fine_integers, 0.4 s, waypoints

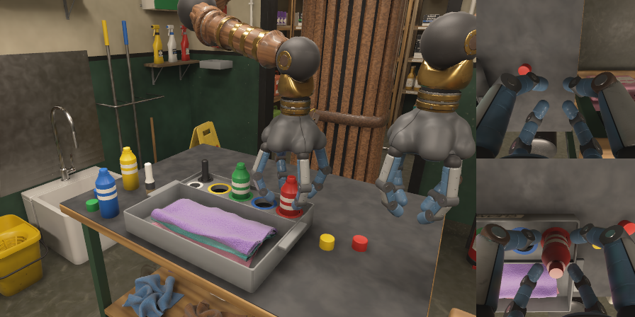R 636 134 92, 0 0 -100, 71 70 0, 68, tips 0 -44 179, 44 0 179, 0 44 178, -43 0 178. L 622 371 129, 0 0 -100, -70 71 0, 39, tips 0 29 179, 29 0 179, 0 -29 179, -30 0 179. Base. Camera 1231 398 428, -77 -52 -37, -56 83 0
63638,13383,9228,-12076,-28956,-37,6767,0,-4367,17885,4382,2,17880,-39,4360,17836,-4340,-37,17835,62194,37050,12868,11917,-29045,46,3933,0,2946,17919,2938,-21,17919,-4,-2947,17920,-3014,-35,17917,0,0,0

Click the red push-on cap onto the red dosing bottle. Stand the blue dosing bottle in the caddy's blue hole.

63616,13438,11854,-12078,-28957,-31,6775,0,-4354,17883,4434,-36,17875,-39,4316,17833,-4271,-37,17831,62193,37056,12866,11917,-29043,51,3937,0,2939,17919,2926,-21,17922,-4,-2932,17948,-3043,-35,17925,17,2,4
